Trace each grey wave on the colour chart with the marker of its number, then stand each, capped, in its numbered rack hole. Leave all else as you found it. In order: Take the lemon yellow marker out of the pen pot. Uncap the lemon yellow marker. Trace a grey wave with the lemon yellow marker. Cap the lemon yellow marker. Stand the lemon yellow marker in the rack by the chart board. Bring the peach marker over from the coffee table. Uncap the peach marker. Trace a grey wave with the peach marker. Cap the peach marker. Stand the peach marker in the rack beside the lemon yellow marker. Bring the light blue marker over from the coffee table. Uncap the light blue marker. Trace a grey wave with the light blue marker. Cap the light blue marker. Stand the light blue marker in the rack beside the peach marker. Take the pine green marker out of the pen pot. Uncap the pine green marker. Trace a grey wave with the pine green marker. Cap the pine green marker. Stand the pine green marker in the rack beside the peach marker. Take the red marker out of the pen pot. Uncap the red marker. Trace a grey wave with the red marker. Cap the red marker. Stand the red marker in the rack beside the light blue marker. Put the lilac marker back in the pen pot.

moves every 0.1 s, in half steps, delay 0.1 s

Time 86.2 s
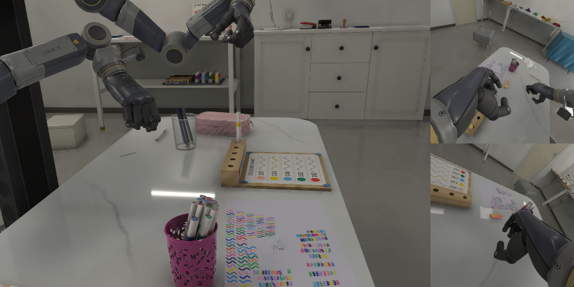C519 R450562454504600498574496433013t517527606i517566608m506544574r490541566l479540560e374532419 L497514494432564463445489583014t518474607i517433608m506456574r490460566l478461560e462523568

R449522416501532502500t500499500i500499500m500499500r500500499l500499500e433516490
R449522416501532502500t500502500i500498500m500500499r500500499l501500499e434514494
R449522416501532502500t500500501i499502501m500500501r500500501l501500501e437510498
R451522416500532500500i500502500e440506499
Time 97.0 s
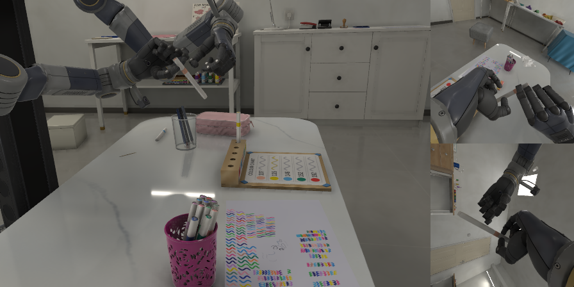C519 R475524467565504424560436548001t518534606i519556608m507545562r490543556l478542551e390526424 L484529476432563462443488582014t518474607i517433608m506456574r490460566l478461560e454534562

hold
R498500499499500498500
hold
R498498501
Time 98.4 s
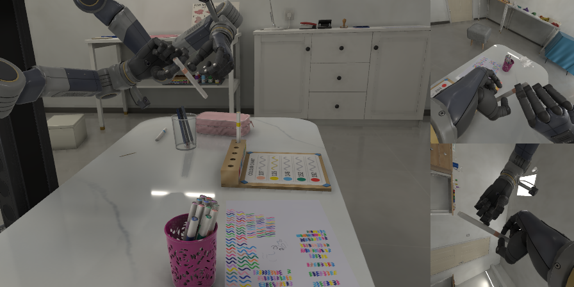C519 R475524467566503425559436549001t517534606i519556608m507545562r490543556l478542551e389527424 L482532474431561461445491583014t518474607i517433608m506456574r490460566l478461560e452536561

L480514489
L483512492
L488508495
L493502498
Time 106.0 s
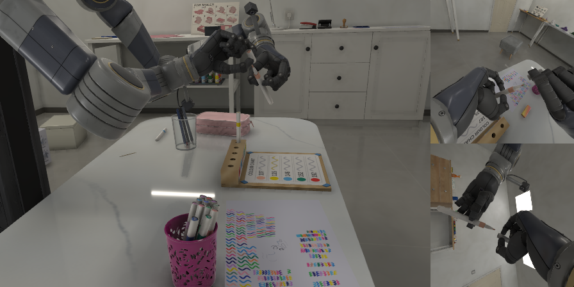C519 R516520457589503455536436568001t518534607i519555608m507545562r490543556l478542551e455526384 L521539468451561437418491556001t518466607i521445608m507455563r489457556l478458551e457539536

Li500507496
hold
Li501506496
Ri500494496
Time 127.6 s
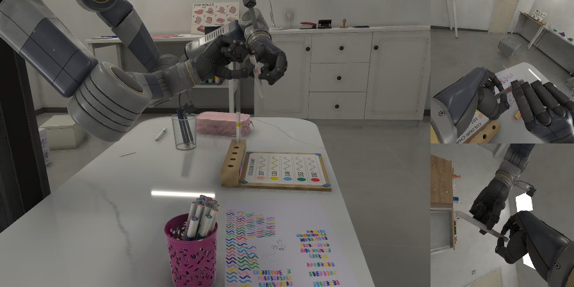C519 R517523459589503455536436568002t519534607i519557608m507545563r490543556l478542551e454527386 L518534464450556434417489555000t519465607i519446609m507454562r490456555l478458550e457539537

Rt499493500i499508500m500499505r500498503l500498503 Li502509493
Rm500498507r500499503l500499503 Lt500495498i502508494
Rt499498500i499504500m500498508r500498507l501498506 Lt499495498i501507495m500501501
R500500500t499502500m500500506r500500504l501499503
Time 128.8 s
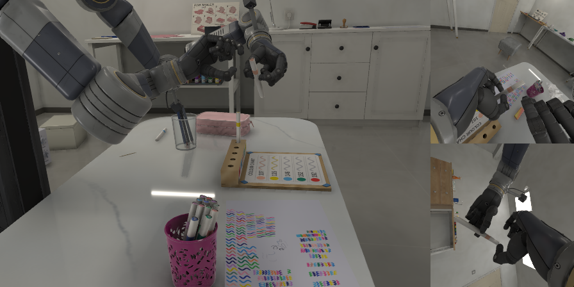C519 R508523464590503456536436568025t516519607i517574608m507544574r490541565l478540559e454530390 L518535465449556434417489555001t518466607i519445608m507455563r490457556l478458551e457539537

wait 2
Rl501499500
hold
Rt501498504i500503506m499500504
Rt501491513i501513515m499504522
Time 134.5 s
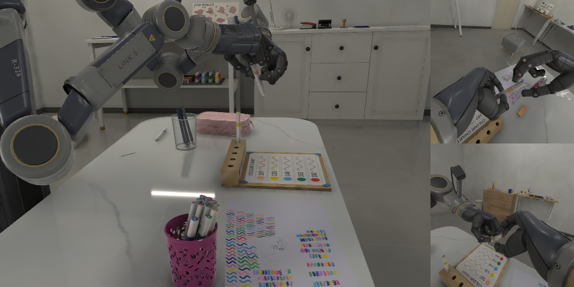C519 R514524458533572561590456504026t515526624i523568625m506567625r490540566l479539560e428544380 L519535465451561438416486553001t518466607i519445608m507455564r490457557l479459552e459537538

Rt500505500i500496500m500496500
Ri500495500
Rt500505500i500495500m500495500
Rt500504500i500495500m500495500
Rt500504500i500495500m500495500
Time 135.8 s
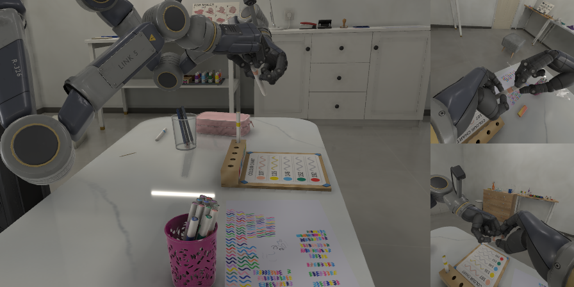C519 R514524459533572561590456504005t515536624i524555625m506556625r490540565l479539559e428543380 L519535465451561438416486553001t518466607i519445609m507455564r490457557l479459552e459538538

Ri499496499r500500497l501501497
Rm499495498r500500497
Rr500500497l500500498
Rr500500497l500500498
Rl500500498
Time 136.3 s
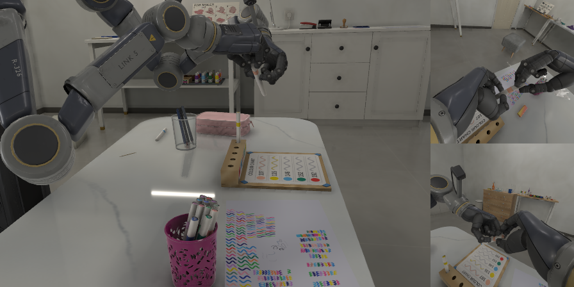C519 R514524459533572561590456504004t515537624i524555626m506556625r490540561l479540555e428543380 L519535465451561438416486553001t518466607i519445609m507455564r490457557l479459552e459537538

Rt501509497r500501497l500501498
Ri499495498l500501498 Lt500497499i501505497
Rm500495498 Lt500499500i500502499
Rr499501499l500501499 Lt500501500i500499500
Lt500502500i500498500
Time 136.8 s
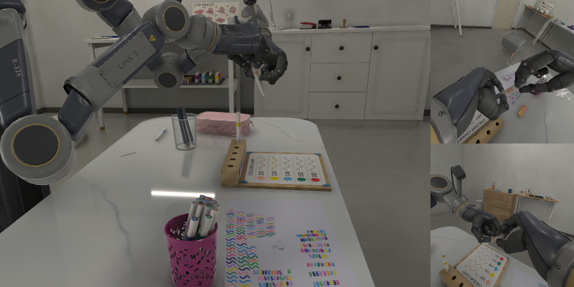C519 R514524459533572561590456504003t515538624i524555625m506556625r491541557l479541552e428543380 L519535465451561438416486553001t518466607i518445609m507455564r490457557l479459552e459537538

Rt501510497r499501499l500501499 Lt500504501i500497499
Lt500505501i499496500
Rr500502499 Lt499507499i498489499m500501505r500502503l500501503
Rm500495497 Lt500503499i499491499m500501507r500502504
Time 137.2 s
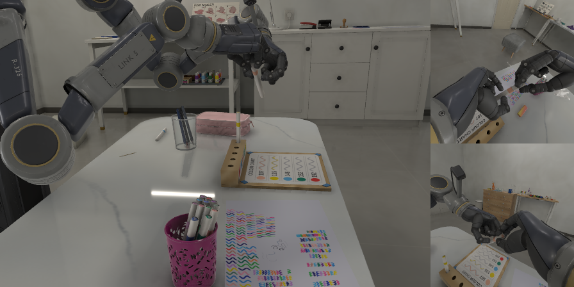C519 R514524459533572561590456504002t516538624i524555625m506556625r490542556l478542551e428543380 L519535465451561438416486553008t518471608i518441609m507455564r490458558l479459552e459537538

Lt500501499m500501507r500501503
Ri499495498 Lm500500505r500500502l500500502
L500498500m500500504r500500502
L503494505l500500502
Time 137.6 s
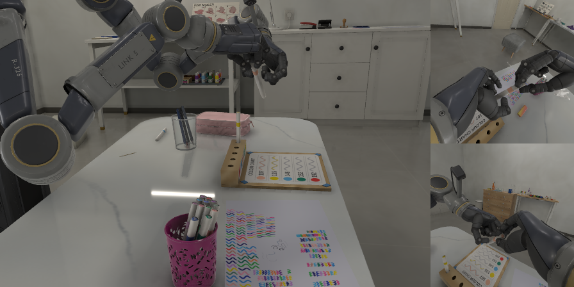C519 R514524459533572561590456504002t516538624i524555625m506555625r490543556l478542551e428543380 L519535465451561438416486553014t518474606i517433607m507457572r490459562l478460556e459538538

R498500501 L507488511r500500502
R499502502498498501500 L513480519r500500502l500500502
R496508509497498503500 L520472528r500500502
R494526526488496509500 L519462532r500500502
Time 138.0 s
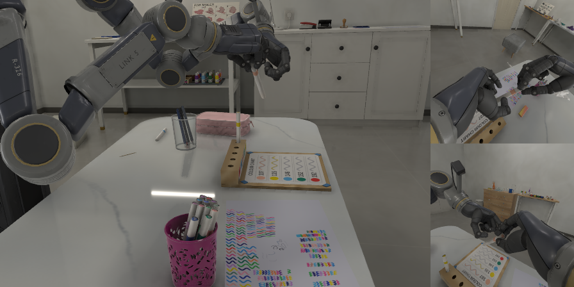C519 R514524459532573560590457505002t516538624i524555625m506555625r490543556l478542551e429543380 L521532469451561438416486553014t518473606i517433607m507457574r490459564l478460558e460536539

R493546543480494518500 L517454535l501500501
R490558558471494522500e569466513 L513446536e524466523
R488564567463494526500 L507444535
R486560572457496526500 L503452528l500501501
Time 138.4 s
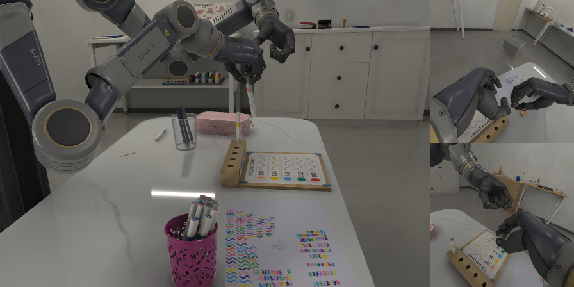C519 R512536469518586547595472516002t516538624i524555625m506555625r490543556l478542551e438539382 L525521476451561438416486553014t518473606i517433607m507457574r490459566l479460559e465529543

R482550575454498520500 L501468518
R478534574454504514500 L498484509
R477520570454508508500
R481518554464508503500
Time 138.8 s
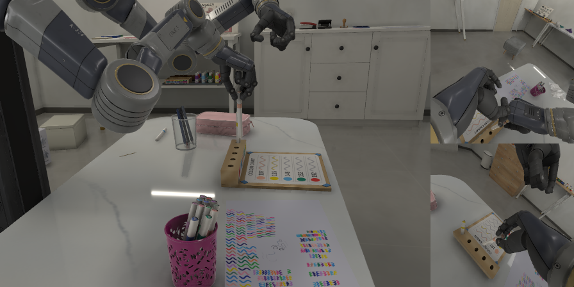C519 R508546484505599514598492521002t516538624i524555625m506555625r490543556l478542551e458528397 L525515480451561438416486553014t518473606i517433607m507457574r490459566l478461560e468526545

R485524537477506500500e521474557
R492528517489502499500
R497524503 L499498496
R498514499
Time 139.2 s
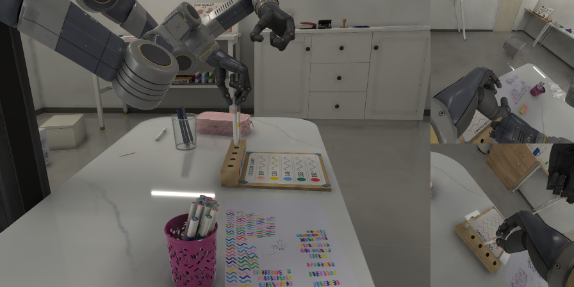C519 R506552491505600498598496518002t516538624i524555625m506555625r490543556l478542551e463521411 L525516480451561438416486553014t518473606i517433607m507457574r490459566l478461560e468526545

L498498499
hold
hold
Rt499510497i498495498m500495498
hold
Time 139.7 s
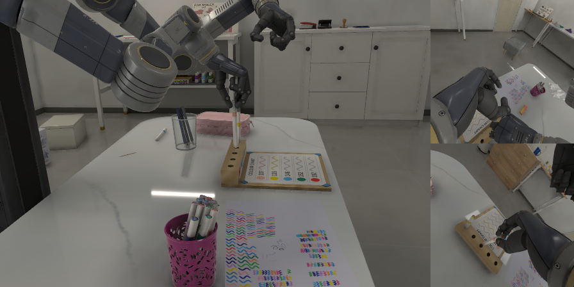C519 R505553491505600499598496518002t516538624i524555625m506555625r490543556l478542551e463522411 L525515480451561438416486553014t518473606i517433607m507457574r490459566l478461560e468526545

hold
hold
R498504499501500502500
R497508497
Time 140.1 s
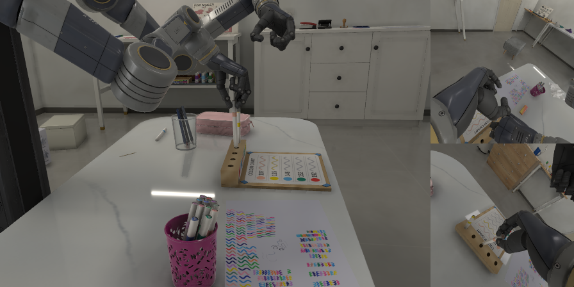C519 R505553491505600499598496519003t515538624i523555625m506556625r490543556l478542551e463522411 L525515480451561438416486553014t518473606i517433607m507457574r490459566l478461560e468526545

R497510497501500504500
R498510499
R498506499
hold
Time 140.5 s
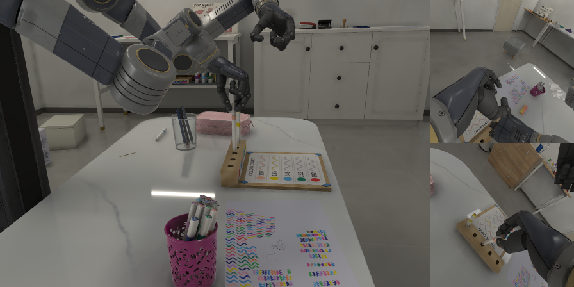C519 R505555490502600499598498518003t515538624i523555625m506556625r490543556l478542551e462523410 L525515480451561438416486553014t518473606i517433607m507457574r490459566l478461560e468526545

hold
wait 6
R499500498501500502500
R499502498
R498504499
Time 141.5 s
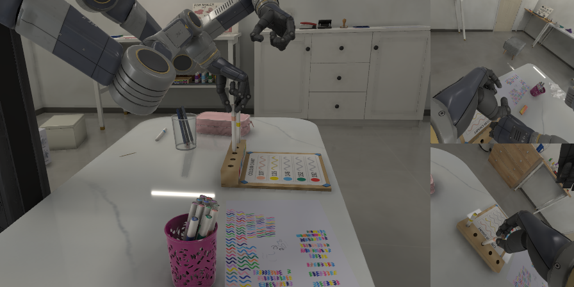C519 R505556490502600499598498519003t515538624i523555625m506556625r490543556l478542551e462523410 L525515480451561438416486553014t518473606i517433607m507457574r490459566l478461560e468526545

R498506499
R498506501
R498508501
R498506499
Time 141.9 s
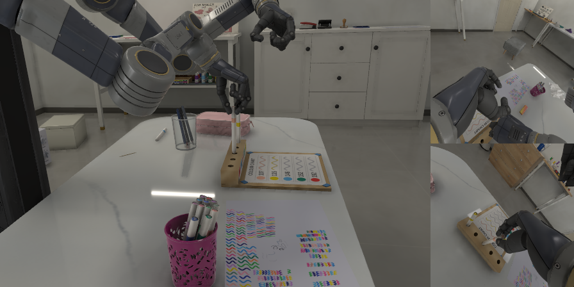C519 R505557490501600499598499518003t515538624i523555625m506556625r490543556l478542551e462524410 L525515480451561438416486553014t518473606i517433607m507457574r490459566l478461560e468526545

R499504498
hold
hold
R498498499
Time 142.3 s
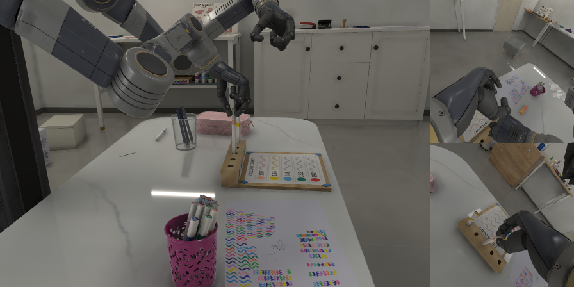C519 R505559490501600499598499518003t515538624i523555625m506556625r490543556l478542551e461524410 L525515480451561438416486553014t518473606i517433607m507457574r490459566l478461560e468526545

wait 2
R498504499
R498510499498500501500
R498516499
R498520499
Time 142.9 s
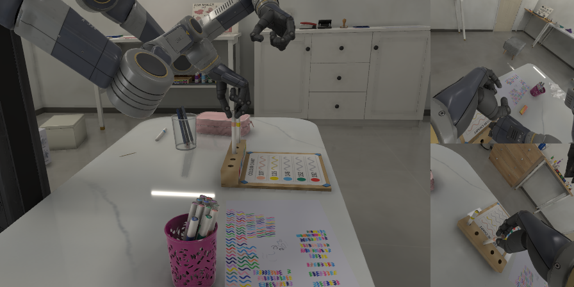C519 R505560490501600499598499519003t515538624i523555625m506556625r490543556l478542551e461525410 L525515480451561438416486553014t518473606i517433607m507457574r490459566l478461560e468526545

R499522498
R499522498
R498518499
R498510499499500498500
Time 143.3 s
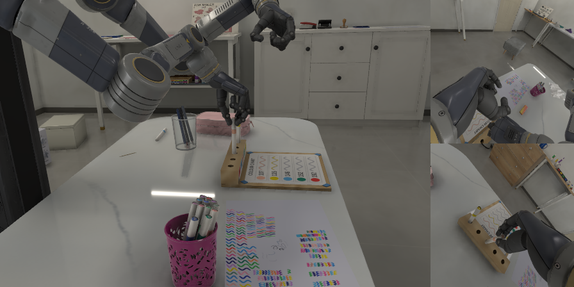C519 R505565490501600498598499518003t515538624i523555625m506556625r490543556l478542551e460527410 L525515480451561438416486553014t518473606i517433607m507457574r490459566l478461560e468526545

R498504499
hold
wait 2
Rt499505498i500498499m500497499
Rt500499500i500499500m500499500
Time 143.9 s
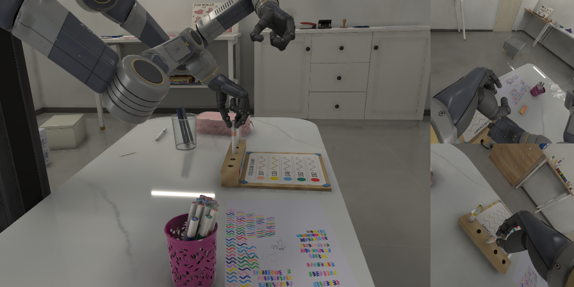C519 R505566490502600498598499518003t515538624i523555625m506556625r490543556l478542551e459527410 L525515480451561438416486553014t518473606i517433607m507457574r490459566l478461560e468526545

Rt500498500i500501500m500502500
Rt500498500i500503500m500503500
Rt500497500i500504500m500504500
Rt500494500i500508500m500507500r500499502l500499501
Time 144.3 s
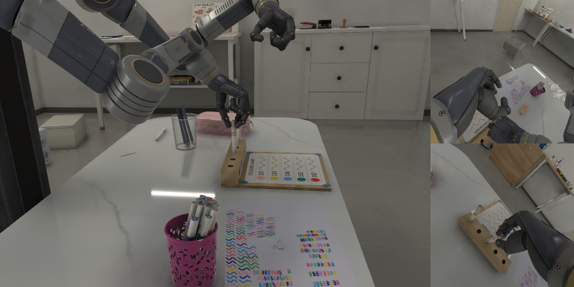C519 R505566490502600498598499519007t515535624i524556625m506558625r490543556l478542551e459527410 L525515480451561438416486553014t518473606i517433607m507457574r490459566l478461560e468526545

Rr500496504l501497503
Rt500496500r500499505l500499504
Rr500499503l500499503
Rr500501505l501500506
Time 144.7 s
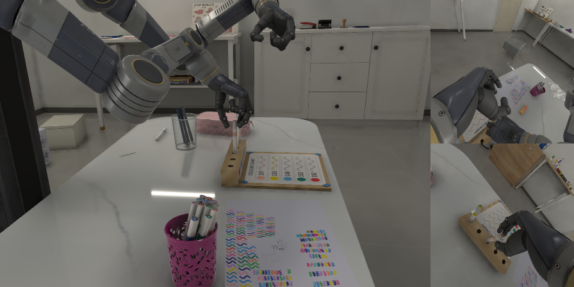C519 R505566490502600498598499519020t515530624i524564625m506564625r490540559l478540553e459527410 L525515480451561438416486553014t518473606i517433607m507457574r490459566l478461560e468526545

R500494500t500498500i500502500m500501500
R499482498e508488500
R498466499t500499500i500501500m500501500r500500502l500500501e512482499
R498450499r500499501e515480502
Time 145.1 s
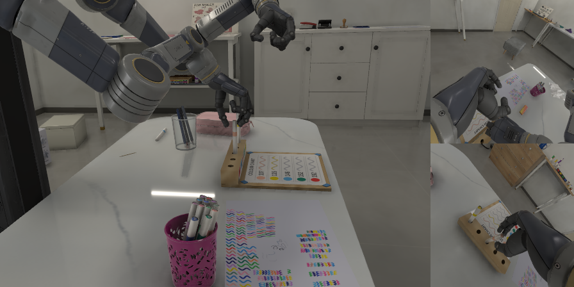C519 R505565490502600498598499519023t515528624i524566625m506565625r490541564l479539559e460526410 L525515480451561438416486553014t518473606i517433607m507457574r490459566l478461560e468525545

R498438499r500499501e518476506
R500426500r500499501
R500430500
R498446499
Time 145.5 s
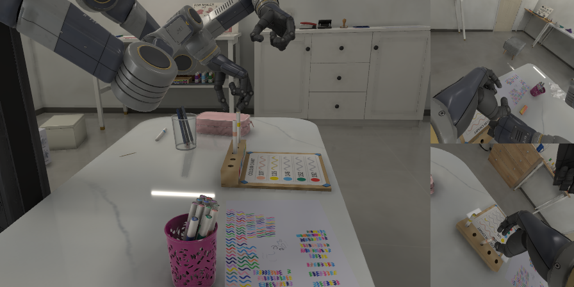C519 R505552490502600498598499518023t515528624i524566625m506566625r490540566l479539559e463521411 L525515480451561438416486553014t518473606i517433607m507457574r490459566l478461560e468525545

R498466499
hold
hold
R498500499
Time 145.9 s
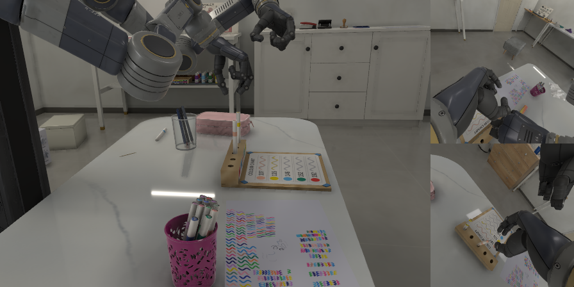C519 R505544490502600498598499519023t515528624i524566625m506566625r490540566l479539559e465518412 L525515480451561438416486553014t518473606i517433607m507457574r490459566l478461560e468525545

hold
hold
B494500507
B483499521
B470497537
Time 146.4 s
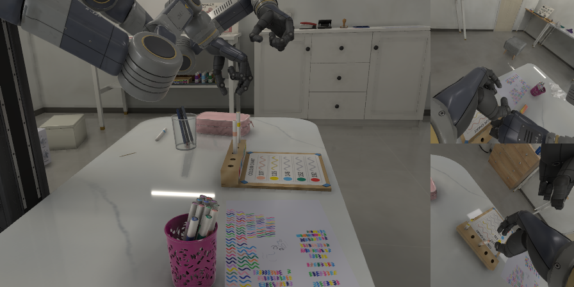C519 R504544492501600498598499520023t515528624i524566625m506566625r490540566l479539559e465518413 L524516482451561437415486551014t518473606i517433607m507457574r490459566l478461560e466525546

B459496551
B451495561
B447495566
B448494566
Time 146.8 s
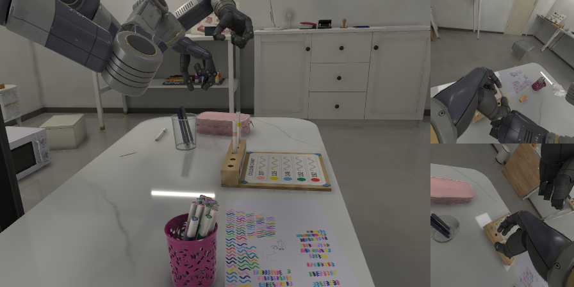C519 R477544511502600498593499536023t515528624i524566625m506566625r490540566l479539559e455518425 L499515505463561430408486537014t518473606i517433607m507457574r490459566l478461560e437526557

B452495560
B460496550
B471497537
B484498522
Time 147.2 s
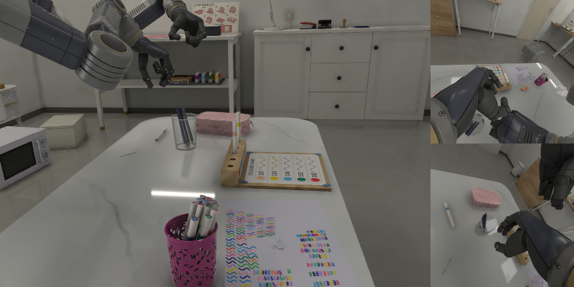C519 R448544526503600499586498551023t515528624i524566625m506566625r490540566l479539559e439518438 L470515524476561425403486520014t518473606i517433607m507457574r490459566l478461560e398525564

hold
hold
hold
hold
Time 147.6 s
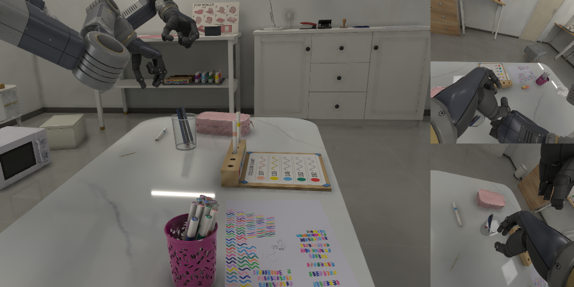C519 R445544528502600499585499553023t515528624i524566625m506566625r490540566l479539559e436518440 L468516526477561424403486518014t518473606i517433607m507457574r490459566l478461560e390525565

hold
hold
hold
hold
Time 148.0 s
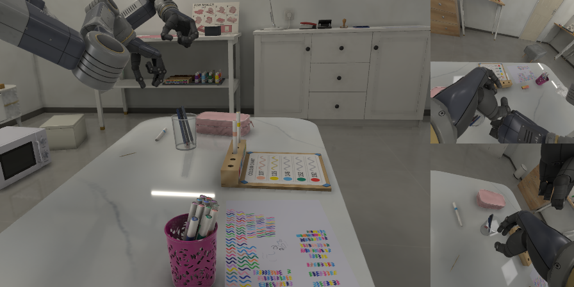C519 R444544528502600499585499553023t515528624i524566625m506566625r490540566l479539559e436518441 L467515526477561424403486518014t518473606i517433607m507457574r490459566l478461560e390525565

L497496513508498498500t500499500i500501500
L493492531515494494500t500496499i501503499m500500498r500500498l501499498
L492490556525490492500t500499500i500501500m499500500r500501500l501500500
L490490573534488489500t500497499i500503499m500500499r500500499l500500499
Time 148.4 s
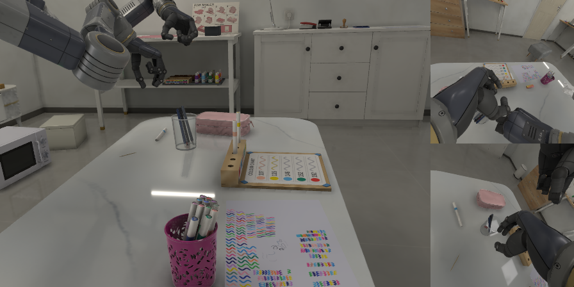C519 R445544528502600499585499553023t515528624i524566625m506566625r490540566l479539559e436518441 L467515529480565427402487515012t518472606i517434607m507457574r490459565l479461559e389525566

L487502578538488488500t500501500i500501500m500500501r500500501l500500501
L482520573536490489500t500498499i500503499m500500499r500500499l500500499
L477542564533494491500t500501501i500499501m500500501r500500501l500500501e458510515
L473558555530498494500
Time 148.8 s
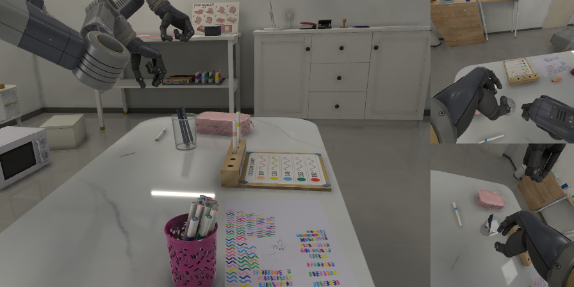C519 R444544528502600499585499553023t515528624i524566625m506566625r490540566l479539559e436518441 L464518549493585448400494503009t518470606i518436607m506457573r490460565l479461559e383522572

L472568551530498494500
L471572547528500495500
L469576541526502495500
L472580534524502496500
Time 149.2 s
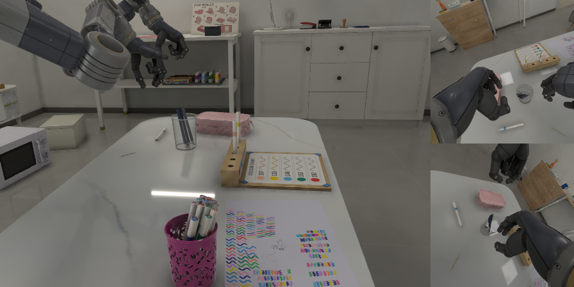C519 R444544528502600499585499553023t515528624i524566625m506566625r490540566l479539559e436518441 L458534561497595468400497501011t518471607i518435608m506457574r490460566l478461560e373529571

L474584525520502497500e453538471
L474586519518504497500
L473588515516506498500
L473590515516506498500
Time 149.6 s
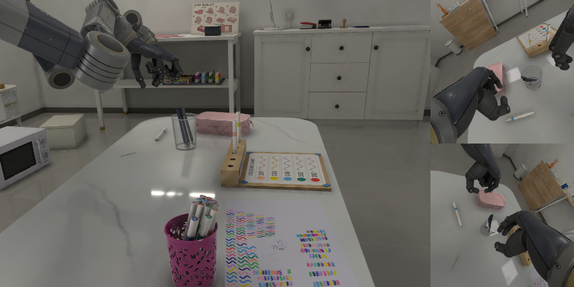C519 R444544528502600499585499553023t515528624i524566625m506566625r490540566l479539559e436518441 L452554567498598482400499504011t518471607i518435608m506457574r490460566l478461560e362538564

L473590515516504498500
L475588515516504498500
L477586514516504498500e470524456
L478584512514504498500
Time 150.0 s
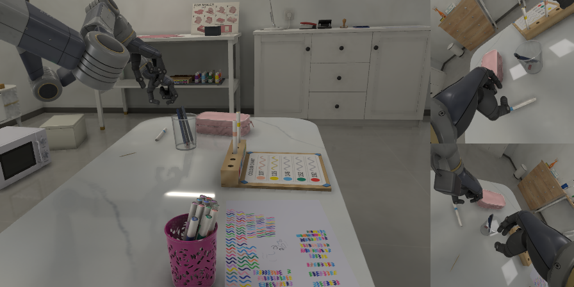C519 R444544528502600499585499553023t515528624i524566625m506566625r490540566l479539559e436518441 L447574572499600494400500508011t518471607i518435608m506457574r490460566l478461560e355546553

L484574508510502499500
L491564504506502498500
L496544501
L498526499
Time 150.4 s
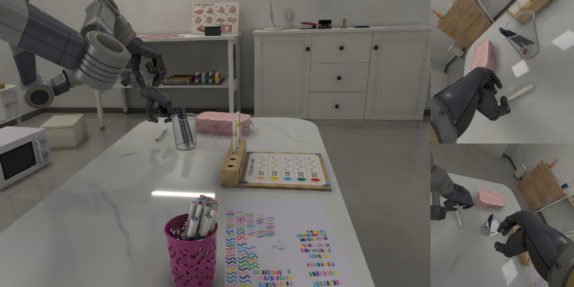C519 R445544528502600499585499553023t515528624i524566625m506566625r490540566l479539559e436518441 L444590574500600500400500510011t518471607i518435608m506457574r490460566l478461560e351550544

L499510498
L499502498
hold
hold
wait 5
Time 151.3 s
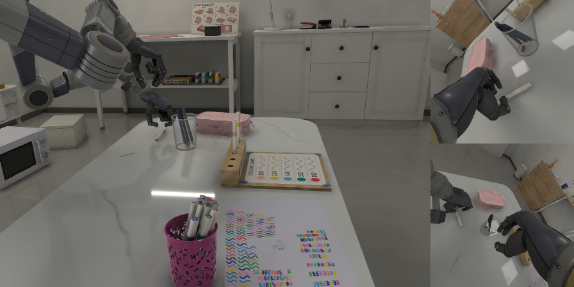C519 R444544528502600499585499553023t515528624i524566625m506566625r490540566l479539559e436518441 L444593574500600500400500510011t518471607i518435608m506457574r490460566l478461560e351550543

L500496500
hold
hold
hold
L498506501500502500500
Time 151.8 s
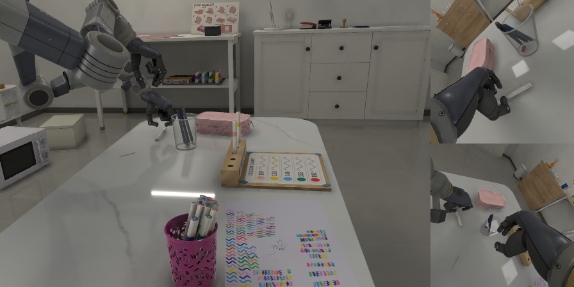C519 R444544528502600499585499553023t515528624i524566625m506566625r490540566l479539559e436518441 L444592574500600500400500509011t518471607i518435608m506457574r490460566l478461560e351550543

L498516501500504500500
L499522502500506500500
L499526502501506502500
L498524501
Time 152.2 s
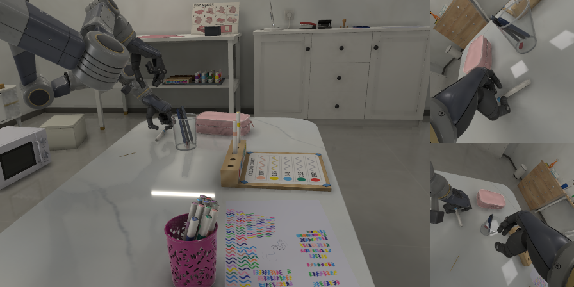C519 R444544528502600499585499553023t515528624i524566625m506566625r490540566l479539559e436518441 L444596574500600500401500513011t518471607i518435608m506457574r490460566l478461560e351550544

L499520498
L499516498
L499510498
L498504499
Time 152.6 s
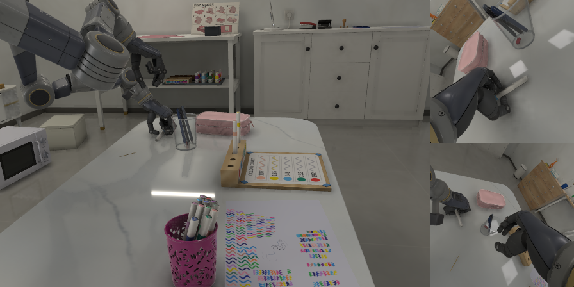C519 R444544528502600499585499553023t515528624i524566625m506566625r490540566l479539559e436518441 L444601574499600500401499514011t518471607i518435608m506457574r490460566l478461560e352550544

hold
hold
Lt500496500i500504501
Lt500495500
Li500505501
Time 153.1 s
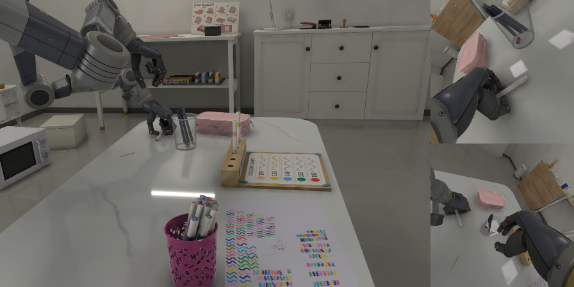C519 R444544528502600499585499553023t515528624i524566625m506566625r490540566l479539559e436518441 L444601574499600500401499514010t518471607i518435608m506457574r490460566l478461560e351550544

Li501505500
Lt500499500i501505500
Lt500499500i501505500
Lt500498500i500505500
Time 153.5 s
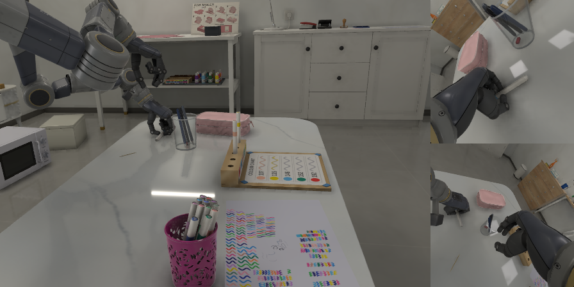C519 R444544528502600499585499553023t515528624i524566625m506566625r490540566l479539559e436518441 L444601574499600500401500514002t518466607i519441608m506457574r490460566l478461560e351550544

Lt500500499i500501499
Lt500497498i500503498m500500498r500500498l501500498
Lt501494496i501505496m500500497r500500497
Lt501493496i501506497m500500497l501500497
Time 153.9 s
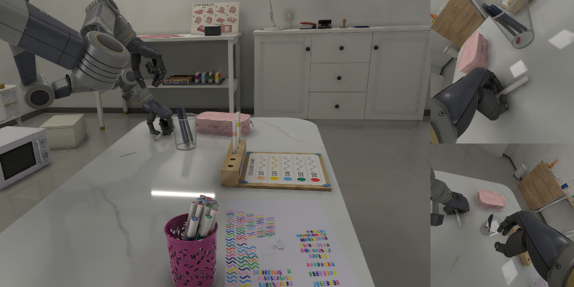C519 R444544528502600499585499553023t515528624i524566625m506566625r490540566l479539559e436518441 L444601574499600500401499514001t517466606i519443607m506457573r490460565l479461559e351550544

Lt501493497i501507497m500500497r500500497l501500497
Lm500500497r500500497
Lm500500497r500500497l500500498
Lm500500497r500500497l500500498
